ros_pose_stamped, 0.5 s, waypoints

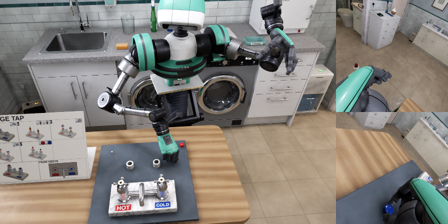R 484 -186 29, 0 0 -100, 98 20 0, 6, tips 15 32 124, 16 62 125, 6 44 69, -10 40 61, -21 40 54. L 525 191 480, 43 -65 -63, -72 -67 19, 96, tips 15 12 123, 21 -106 124, 4 -106 125, -13 -107 122, -28 -104 102. Base. Camera 1210 -414 923, -75 22 -63, 28 96 -1
right_pose: {position: {x: 0.4838, y: -0.1865, z: 0.0295}, orientation: {x: -0.633, y: -0.774, z: -0.001, w: 0.002}}
right_gripper: {position: 0.0057}
right_thumb: {thumb_x: 0.0154, thumb_y: 0.0322, thumb_z: 0.1239}
right_index: {index_x: 0.0156, index_y: 0.0625, index_z: 0.1254}
right_middle: {middle_x: 0.0063, middle_y: 0.0435, middle_z: 0.0687}
right_ring: {ring_x: -0.0099, ring_y: 0.0402, ring_z: 0.0614}
right_little: {little_x: -0.0207, little_y: 0.0399, little_z: 0.0544}
left_pose: {position: {x: 0.5252, y: 0.1914, z: 0.4803}, orientation: {x: 0.842, y: -0.324, z: 0.352, w: 0.249}}
left_gripper: {position: 0.0960}
left_thumb: {thumb_x: 0.0150, thumb_y: 0.0120, thumb_z: 0.1231}
left_index: {index_x: 0.0211, index_y: -0.1056, index_z: 0.1242}
left_middle: {middle_x: 0.0040, middle_y: -0.1062, middle_z: 0.1253}
left_ring: {ring_x: -0.0126, ring_y: -0.1069, ring_z: 0.1215}
left_little: {little_x: -0.0281, little_y: -0.1044, little_z: 0.1022}
base: {forward: 0.0000, left: 0.0000, turn_left: 0.000}

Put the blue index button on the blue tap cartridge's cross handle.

right_pose: {position: {x: 0.5266, y: -0.2135, z: 0.1076}, orientation: {x: -0.784, y: -0.621, z: 0.001, w: 0.000}}
right_gripper: {position: 0.0000}
right_thumb: {thumb_x: 0.0169, thumb_y: 0.0470, thumb_z: 0.1186}
right_index: {index_x: 0.0181, index_y: 0.0466, index_z: 0.1199}
right_middle: {middle_x: 0.0064, middle_y: 0.0437, middle_z: 0.0635}
right_ring: {ring_x: -0.0099, ring_y: 0.0411, ring_z: 0.0578}
right_little: {little_x: -0.0213, little_y: 0.0408, little_z: 0.0510}
left_pose: {position: {x: 0.5253, y: 0.1915, z: 0.4803}, orientation: {x: 0.842, y: -0.324, z: 0.352, w: 0.249}}
